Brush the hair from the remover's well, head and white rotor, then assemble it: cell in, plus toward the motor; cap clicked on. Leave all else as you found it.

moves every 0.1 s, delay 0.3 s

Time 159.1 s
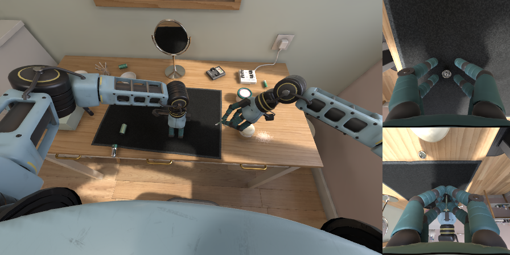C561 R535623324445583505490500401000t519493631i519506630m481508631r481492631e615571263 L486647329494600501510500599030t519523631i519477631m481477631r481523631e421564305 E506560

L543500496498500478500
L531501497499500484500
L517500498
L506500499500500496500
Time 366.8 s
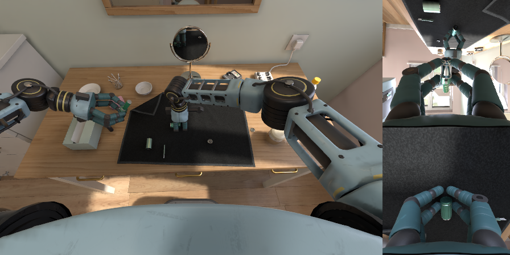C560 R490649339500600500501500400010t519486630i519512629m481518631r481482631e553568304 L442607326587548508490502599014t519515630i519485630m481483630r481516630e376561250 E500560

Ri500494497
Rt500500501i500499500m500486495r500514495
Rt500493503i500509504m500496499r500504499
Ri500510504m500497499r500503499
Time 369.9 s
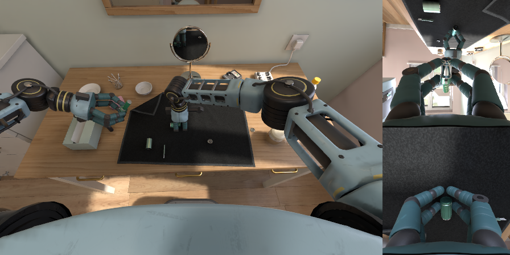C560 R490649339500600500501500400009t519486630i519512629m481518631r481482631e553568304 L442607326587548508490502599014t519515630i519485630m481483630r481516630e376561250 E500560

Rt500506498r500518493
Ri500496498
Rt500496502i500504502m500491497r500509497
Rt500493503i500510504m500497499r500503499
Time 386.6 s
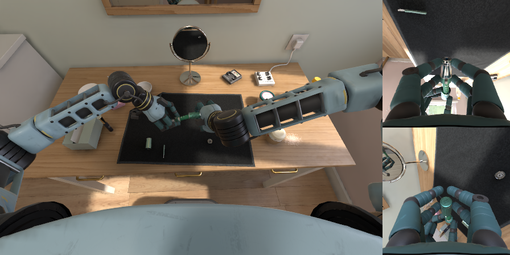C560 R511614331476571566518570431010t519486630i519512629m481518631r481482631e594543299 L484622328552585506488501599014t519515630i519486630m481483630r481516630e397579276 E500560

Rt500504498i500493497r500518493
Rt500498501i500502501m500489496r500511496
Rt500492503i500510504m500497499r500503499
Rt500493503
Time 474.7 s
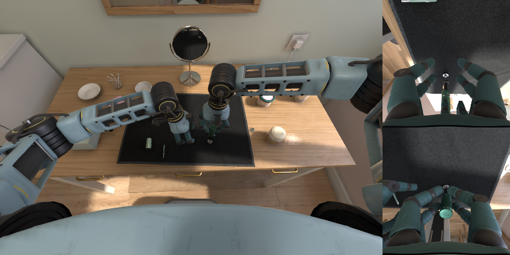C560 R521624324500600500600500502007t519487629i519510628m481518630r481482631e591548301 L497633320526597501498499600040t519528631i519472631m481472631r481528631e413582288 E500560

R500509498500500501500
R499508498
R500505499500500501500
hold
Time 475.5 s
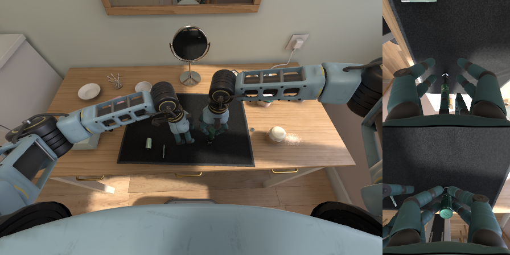C560 R521629324498600500600502502007t519487629i519510628m481518630r481482631e591550300 L497633320526597501498499600040t519528631i519472631m481472631r481528631e413582288 E500560

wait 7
R499499499
hold
hold
hold
hold
hold
R500501499
R500502499
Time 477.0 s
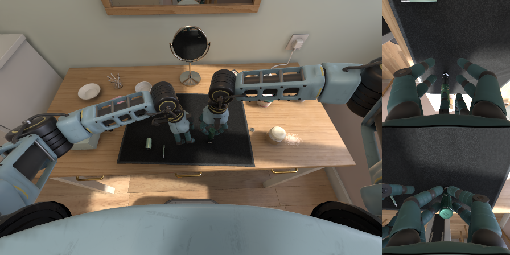C560 R520629324498600500600502502007t519487629i519510628m481518630r481482631e591550300 L497633320526597501498499600040t519528631i519472631m481472631r481528631e413582288 E500560

R500504499
R500504499
R500504499
R500504499
R500504499
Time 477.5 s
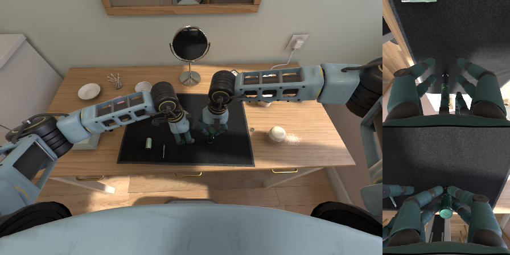C560 R520630324498600500600502502007t519487629i519510628m481518630r481482631e590551301 L497633320526597501498499600040t519528631i519472631m481472631r481528631e413582288 E500560

R500503499
R500502499m500492498
hold
R500500499
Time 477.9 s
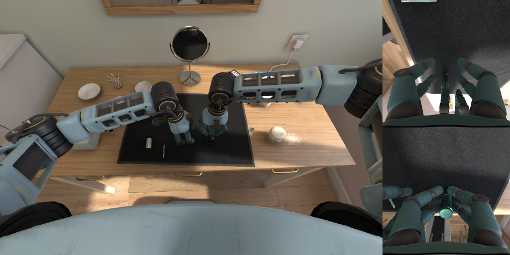C560 R520631324498600500600502502007t519487629i519510628m481518630r481482631e590551301 L497633320526597501498499600040t519528631i519472631m481472631r481528631e413582288 E500560

R500499499
hold
hold
hold
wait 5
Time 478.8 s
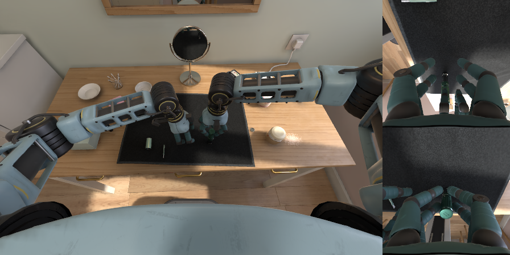C560 R520631324498600500600502502007t519487629i519510628m481518630r481483630e590551301 L497633320526597501498499600040t519528631i519472631m481472631r481528631e413582288 E500560

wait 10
R501501499500503500500t500503498i500495498m500487495r500513495
R502501499500510500500t500508496i500488494m500480491r500520491
R503501499500516500500m500479491r500521491
R503501499500520500500
R503501499500522500500t500499501i500501501m500486496r500514495
R503502498500522500500t500493503i500510504m500496499r500504499
R503502498500522500500t500493503i500511504m500498499r500503499
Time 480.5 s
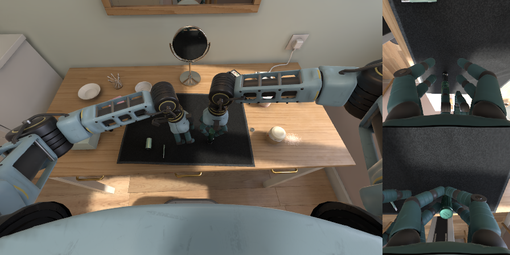C560 R521631324498600500599502490000t519491627i519504625m481517630r481483630e591552300 L497633320526597501498499600040t519528631i519472631m481472631r481528631e413582288 E500560

R503501498500522500500t500498501i500503501m500491497r500509497
R503501498500523500500t500507497i500490495m500482493r500517493
R503501497501523500500t500510495i500485493m500479491r500521491
R503501497501523500500
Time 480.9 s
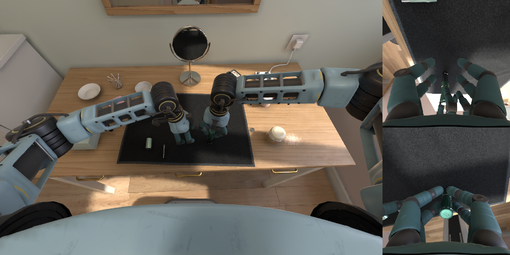C560 R522632324498600500594502465010t519485630i519512629m481518630r481483630e592553300 L497633320526597501498499600040t519528631i519472631m481472631r481528631e413582288 E500560

R503501497500522500500t500503499i500496498m500482493r500518492
R503502497500522500500t500496502i500505502m500492497r500509497
R503502497500522500500t500492504i500512505m500498500r500502500
R502501496500522500500t500493503i500510504
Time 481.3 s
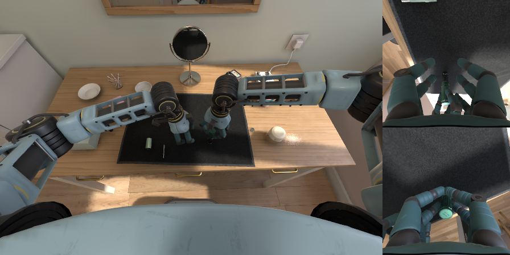C560 R523632323498600501583502444000t519491627i519503625m481517630r481484630e593553299 L497633320526597501498499600040t519528631i519472631m481472631r481528631e413582288 E500560

R502501496500522500500t500499500i500501501m500491498r500509497
R502501496500522500500t500508496i500489495m500483493r500517493
R502502496500522500500t500511495i500484492m500479491r500521490
R501501496500522500500t500508497i500488494r500520491
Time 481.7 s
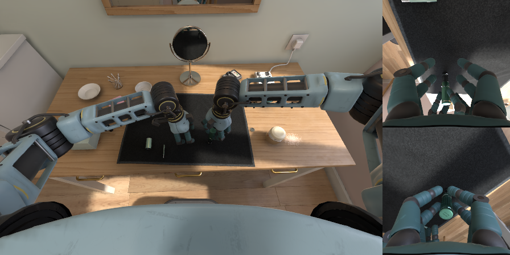C560 R524632322498600501566502425010t519485630i519512629m481518630r481483630e594554298 L497633320526597501498499600040t519528631i519472631m481472631r481528631e413582288 E500560

R501501496500522499500t500503500i500495498m500482493r500518493
R501501497500523499500t500496502i500505503m500492498r500508498
R501502496500523500500t500492503i500511504m500498500r500502500
R501502496500522500500m500498500
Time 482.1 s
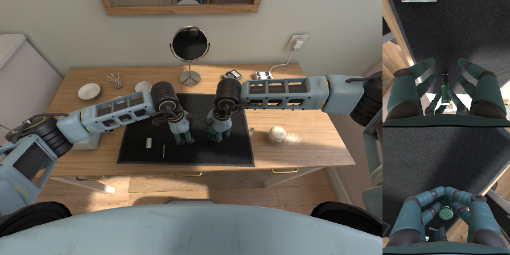C560 R525633321498600502544502410000t519492627i519504625m481517630r481484630e595555298 L497633320526597501498499600040t519528631i519472631m481472631r481528631e413582288 E500560

R501502495500522500500t500499500i500501500m500492497r500509497
R500501496500519500500t500508497i500489495m500483493r500517493
R500500497500513500500t500511495i500484493m500480491r500520491
Ri500488494
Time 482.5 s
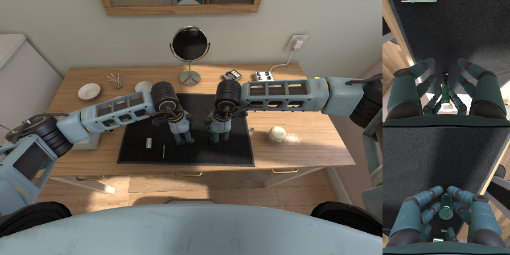C560 R525633320499600502519502402010t519485630i519511629m481518630r481483630e596556297 L497633320526597501498499600040t519528631i519472631m481472631r481528631e413582288 E500560

Rt500503499i500496498m500483493r500517493
Rt500496502i500505503m500492498r500507498
Rt500492503i500512504m500499500r500501500
Ri500510504
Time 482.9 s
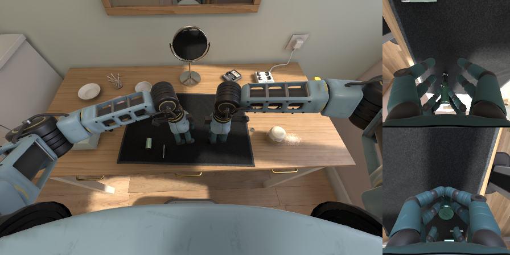C560 R525633319499600502502502400000t519492627i519503625m481516630r481485630e596557297 L497633320526597501498499600040t519528631i519472631m481472631r481528631e413582288 E500560

Rt500498500i500504501m500494498r500505498
Rt500506498i500491497m500486495r500514495
Rt500511495i500484492m500479491r500520491
Rt500509496i500486493
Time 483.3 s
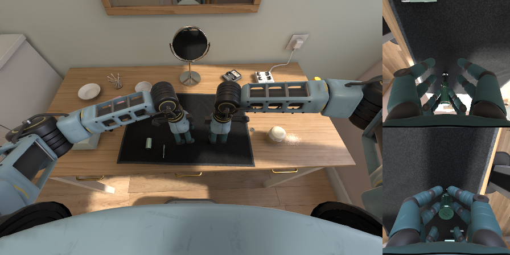C560 R525633319499600502502502400012t519485630i519513629m481518630r481484630e596557297 L497633320526597501498499600040t519528631i519472631m481472631r481528631e413582288 E500560

Rt500507497i500490495m500480491r500520491
Rt500503500i500496499m500495498r500506498
Rt500496503i500506504m500505503r500496503
Rt500495503i500507504m500506503r500494503
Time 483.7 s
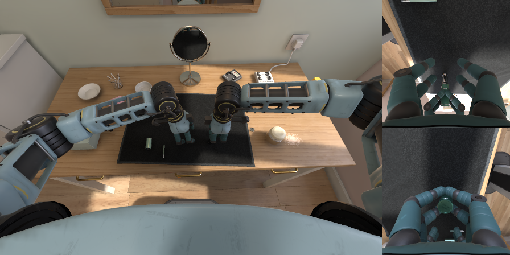C560 R525633319499600502502502400000t519492627i519504625m481506626r481494626e596557297 L497633320526597501498499600040t519528631i519472631m481472631r481528631e413582288 E500560

Rt500498503i500504504m500504504r500496504
Rr500499503
Rt500502501i500499502m500500502
Rt500504501i500497501m500496501r500504501
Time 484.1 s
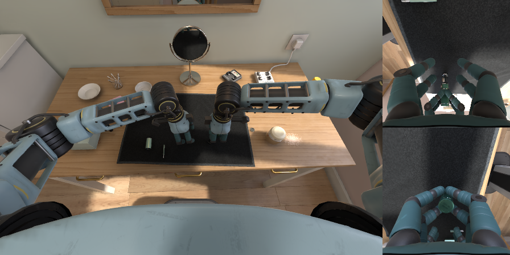C560 R525633319499600502502502400002t519489629i519507628m481509628r481492628e596557297 L497633320526597501498499600040t519528631i519472631m481472631r481528631e413582288 E500560

Rt500505500i500496500m500495500r500505500
Rt500505500i500496500m500495500r500505500
Rt500503499i500495498m500495498r500505498
Rt500506496i500489494m500490494r500511494
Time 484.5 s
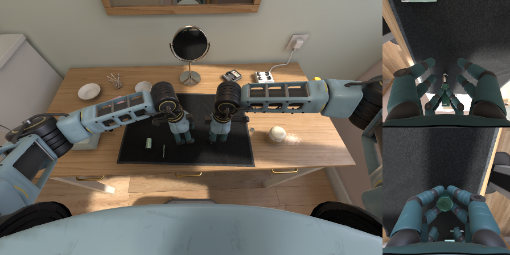C560 R525633319499600502502502400001t519491631i519508631m481509631r481492632e596557297 L497633320526597501498499600040t519528631i519472631m481472631r481528631e413582288 E500560

Rt500512494i500482491m500483491r500518491
Rr500517491
Rm500483492r500517491
R498499499i500483491
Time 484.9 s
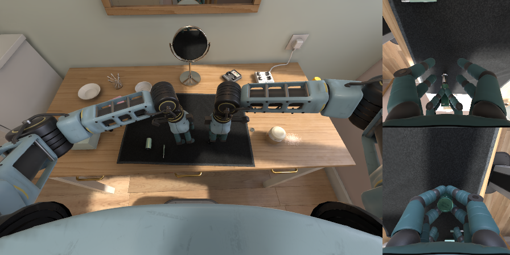C560 R525633319499600502502502400000t519493631i519506631m481507631r481494631e596557297 L497633320526597501498499600040t519528631i519472631m481472631r481528631e413582288 E500560

R495499499t500511495i500482491r500517491
R493499498m500482491r500518491
R492500498t500512494i500481490r500518490
R492500497m500481490r500519490
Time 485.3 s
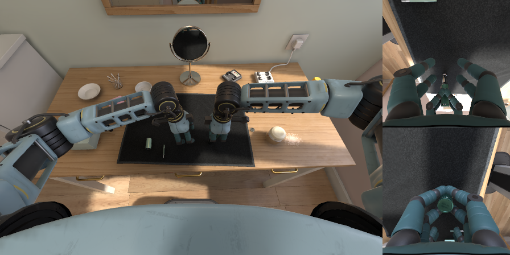C560 R525633319499600502502502400000t519494630i519505631m481506631r481495631e596557297 L497633320526597501498499600040t519528631i519472631m481472631r481528631e413582288 E500560

R492500498i500481489r500519489
R494499498t500513494r500520489
R496499498t500512494r500519489
Rt500504497i500491494m500491494r500509494
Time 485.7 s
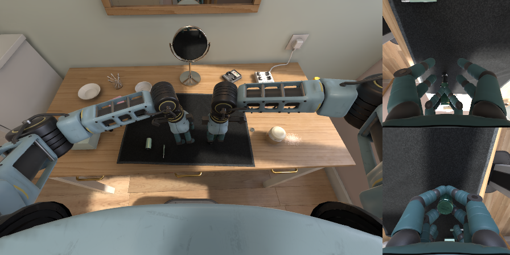C560 R523633319499600502502502400000t519494631i519505631m481506631r481495631e594558298 L497633320526597501498499600040t519528631i519472631m481472631r481528631e413582288 E500560

R499500499t500490500i500508499m500508499r500492499
Rt500482500i500519500m500518500r500481500
Rt500483501i500519501m500518501r500481501
Ri500514501
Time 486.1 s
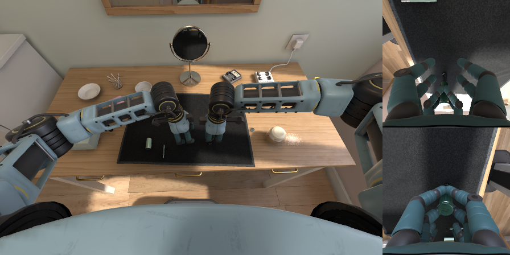C560 R521633319499600502502502400000t519493630i519505630m481506630r481495631e592558299 L497633320526597501498499600040t519528631i519472631m481472631r481528631e413582288 E500560

hold
hold
hold
hold
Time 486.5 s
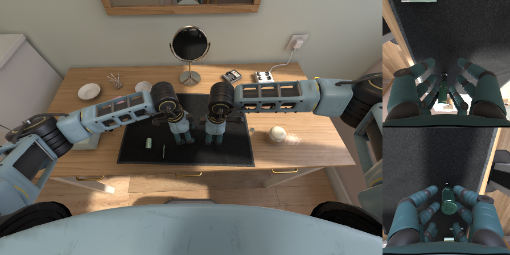C560 R521633319499600502502502400030t519476631i519522631m481523631r481477631e592558299 L497633320526597501498499600040t519528631i519472631m481472631r481528631e413582288 E500560

hold
hold
hold
hold
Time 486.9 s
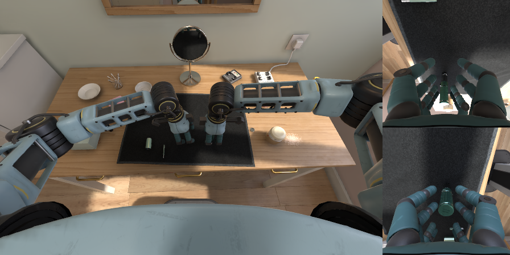C560 R521633319499600502502502400033t519475631i519525631m481525631r481475631e592558299 L497633320526597501498499600040t519528631i519472631m481472631r481528631e413582288 E500560

hold
hold
hold
hold
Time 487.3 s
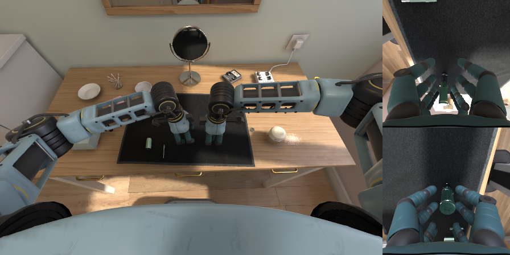C560 R521633319499600502502502400033t519475631i519525631m481525631r481475631e592558299 L497633320526597501498499600040t519528631i519472631m481472631r481528631e413582288 E500560

R501499499
R505496499
R509494499499500500500
R512492499
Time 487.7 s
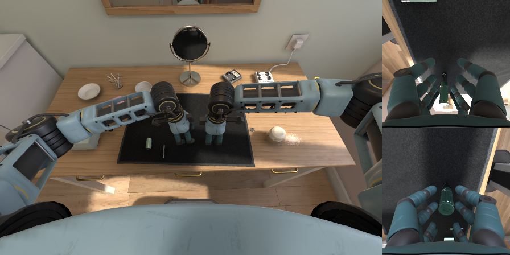C560 R521633319499600502502502400033t519475631i519525631m481525631r481475631e592558299 L497633320526597501498499600040t519528631i519472631m481472631r481528631e413582288 E500560

R512492498498500499500
R509494498
hold
hold
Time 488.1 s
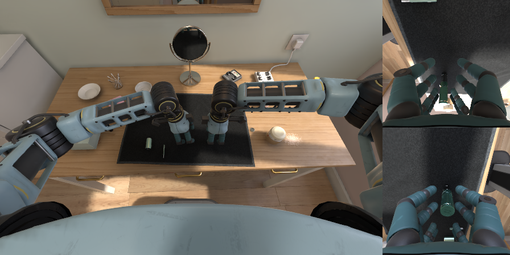C560 R523632319499600501502501400033t519475631i519525631m481525631r481475631e595557298 L497633320526597501498500600040t519528631i519472631m481472631r481528631e413582288 E500560

hold
hold
hold
R501500499t500505500i500495500m500495500r500505500
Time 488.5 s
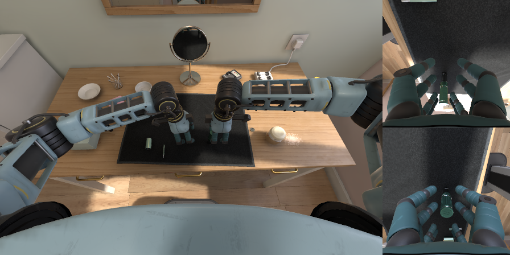C560 R525630319500600500502500400033t519475631i519525631m481525631r481475631e596556297 L497633320526597501498500600040t519528631i519472631m481472631r481528631e413582288 E500560

hold
Rt500505500i500495500r500505500
Rt500504500i500495500m500495500r500505500
Rt500503499i500496499m500496499r500505499
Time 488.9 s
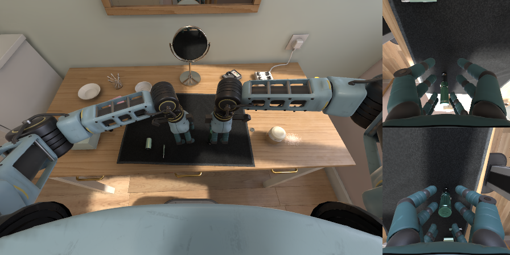C560 R526630319500600500502500400032t519476631i519524631m481524631r481476631e596556297 L497633320526597501498499600040t519528631i519472631m481472631r481528631e413582288 E500560

Rt500502500i500498500m500497500r500503500
R500499499t500502499i500496499m500496499r500505498
Rt500505498i500492497m500491497r500509496
Rr500510497
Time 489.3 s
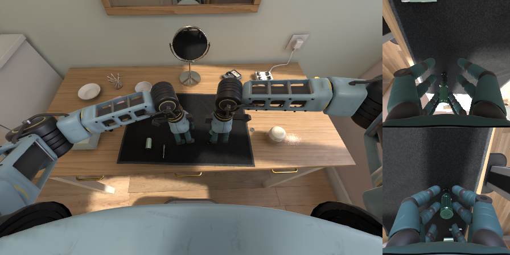C560 R526631318500600500502500400020t519482631i519518631m481519631r481481631e596556297 L497633320526597501498499600040t519528631i519472631m481472631r481528631e413582288 E500560

Rt500504499i500494498m500490497r500510497
hold
hold
hold
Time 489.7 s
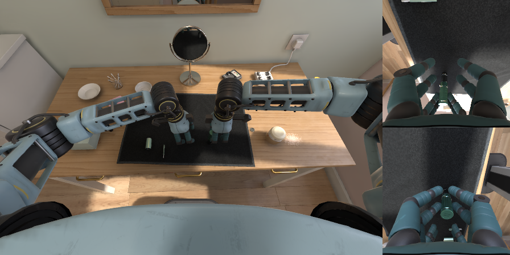C560 R526630318500600500502500400007t519487629i519510628m481518631r481483631e596556297 L497633320526597501498499600040t519528631i519472631m481472631r481528631e413582288 E500560

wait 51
R500498499
R500497499
R500497499
hold
hold
hold
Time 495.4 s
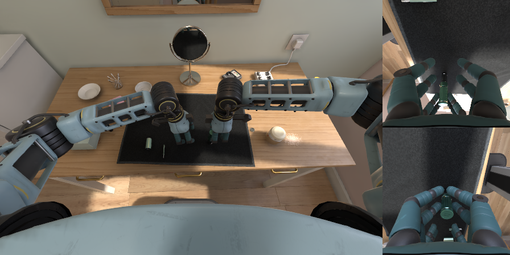C560 R526630318500600500502500400004t519488629i519508628m481518631r481483631e596556297 L497633320526597501498499600040t519528631i519472631m481472631r481528631e413582288 E500560

R500499499
hold
hold
hold
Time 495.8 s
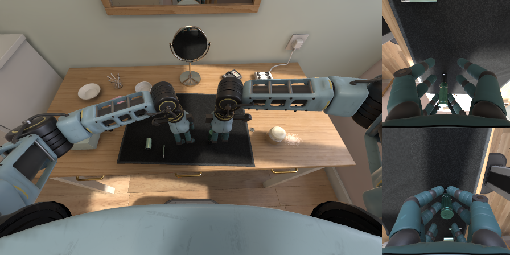C560 R526630318500600500502500400004t519488629i519508628m481518631r481483631e596556297 L497633320526597501498499600040t519528631i519472631m481472631r481528631e413582288 E500560

hold
hold
hold
hold
hold
